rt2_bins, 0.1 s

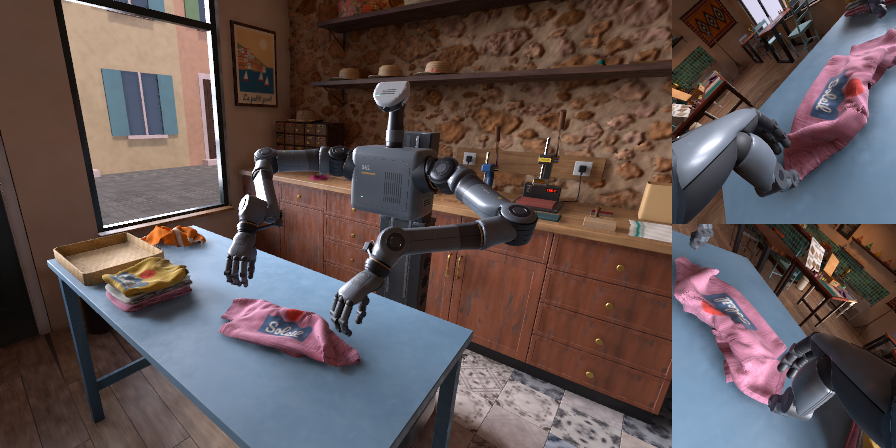R 611 -169 89, 1 1 -100, 89 45 1, 36, tips 17 21 123, 26 72 125, 6 73 125, -15 73 121. L 594 205 84, 0 -1 -100, -94 33 0, 35, tips 17 -21 123, 26 -73 125, 6 -72 124, -15 -73 121. Base. Camera 1202 617 562, -76 -58 -30, -61 79 2

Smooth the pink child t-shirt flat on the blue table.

0 129 132 118 128 128 128 160 128 128 128 128 128 128 128 128 128 128 128 128 130 124 119 128 128 128 163 128 128 128 128 128 128 128 128 128 128 128 128 128 128 128
